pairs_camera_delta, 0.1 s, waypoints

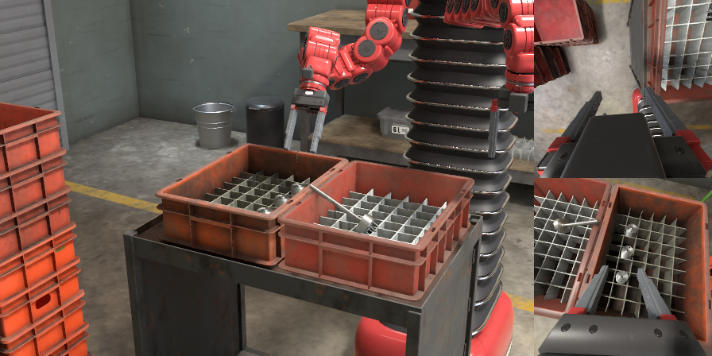R 79 -74 1657, -21 95 -23, -93 -12 36, 54. L 503 -48 1431, 2 93 36, -87 -16 46, 80. Camera 1493, -2 -93 -36

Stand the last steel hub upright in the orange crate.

R: position x=+6 y=-44 z=+0 rotation rx=+0.6 ry=+0.2 rz=-0.6 grip=+26 | L: position x=-1 y=+0 z=+0 rotation rx=-0.1 ry=+0.0 rz=+0.1
